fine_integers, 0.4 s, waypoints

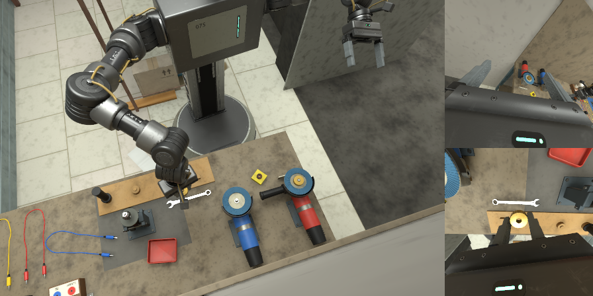R 574 -313 948, 0 0 -100, 17 -99 0, 35. L 492 339 1189, 89 -25 -37, -14 -94 31, 110. Base. Camera 877 -285 1873, -39 15 -91, 38 92 -1
57358,-31296,94768,31273,2635,-70,3487,49227,33900,118904,23536,736,15200,11000,0,0,0

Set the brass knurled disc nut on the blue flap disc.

63358,-20836,94456,29255,11440,-60,1851,49208,33907,118904,23527,726,15198,11000,-9,0,11
